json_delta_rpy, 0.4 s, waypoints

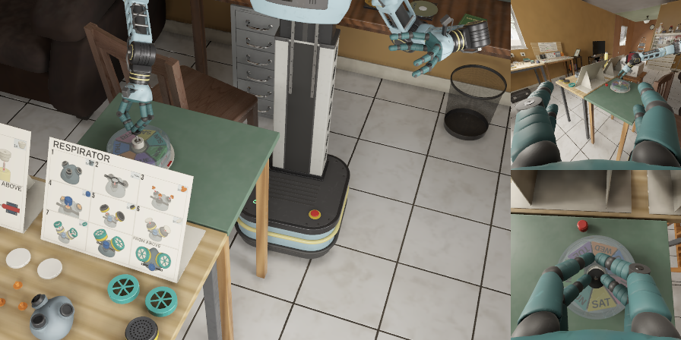R 509 -392 141, 53 -2 -85, -2 -100 0, 0, tips 19 -9 129, 19 7 128, -19 15 130, -19 -15 130. L 290 350 396, 58 -81 -7, -81 -58 -2, 112, tips 19 66 131, 19 -66 131, -19 -66 131, -19 66 131. Base. Camera 1819 370 1451, -67 -20 -71, -28 96 0

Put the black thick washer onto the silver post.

{"right": {"position": {"x": -0.6, "y": 1.9, "z": -4.0}, "rotation": {"roll": 0.2, "pitch": 0.2, "yaw": 0.4}, "thumb": {"thumb_x": 0.0, "thumb_y": -0.6, "thumb_z": -0.6}, "index": {"index_x": 0.0, "index_y": 0.3, "index_z": -0.3}, "middle": {"middle_x": 0.0, "middle_y": -7.9, "middle_z": -2.7}, "ring": {"ring_x": 0.0, "ring_y": 7.3, "ring_z": -2.8}}, "left": {"position": {"x": 0.5, "y": -0.4, "z": -1.0}}, "base": {"forward": 0.0, "left": -0.1, "turn_left": 0.0}}
